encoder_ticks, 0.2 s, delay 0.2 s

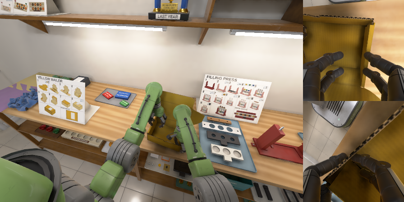R joints -22 -5 83 24 58 -152 46, 468 -67 27, -16 -17 -97, 77 59 -23, 5, tips 19 -19 145, 18 2 143, -18 20 145, -18 -10 144. L joints -9 6 73 39 73 -157 -16, 551 105 98, 0 -8 -100, 8 99 -8, 39, tips 19 27 147, 18 -27 146, -18 -27 146, -18 27 147. Torso joints 643. Base. Camera 110 22 678, 72 19 -66, 26 -97 0
1799,1994,2990,2322,2705,315,2572,5,19,-19,145,18,2,143,-18,20,145,-18,-10,144,1949,2112,2873,2489,2877,263,1867,39,19,27,147,18,-27,146,-18,-27,146,-18,27,147,643,0,0,2048

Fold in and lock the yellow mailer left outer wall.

1795,2003,2985,2310,2700,308,2579,12,19,-23,145,18,5,143,-18,23,146,-18,-14,144,1956,2101,2868,2503,2882,276,1857,43,19,31,149,18,-27,146,-18,-27,146,-18,34,148,642,0,0,2048
